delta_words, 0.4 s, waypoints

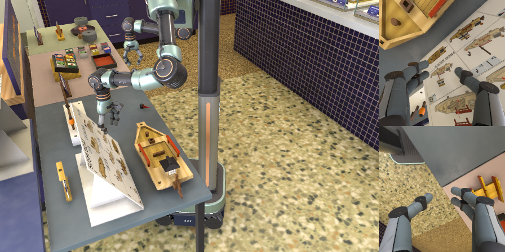R -358 853 1820, 0 100 0, -100 0 8, 35, tips 0 -27 145, 12 25 146, -12 25 146. L -367 834 1140, -1 100 1, -34 0 -94, 50, tips 0 34 145, 12 -33 146, -12 -33 147. Base. Camera 1024, -1 59 81, 100 2 0

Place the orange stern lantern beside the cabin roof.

R left 5 down 3 away 4 tipaway 0 open 1t500500500i500500500m500500500 L left 5 away 4 tipaway 0 close 1t500500500i500500500m500501499 B501500500
